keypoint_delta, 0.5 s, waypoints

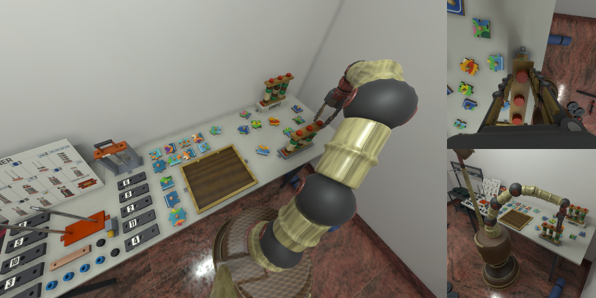R 541 605 590, 1 100 0, 58 -1 -81, 41. Base. Head -9 56. Camera 824, 0 83 56, 100 0 0

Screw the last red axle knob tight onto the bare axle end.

R501500500506500483494500517
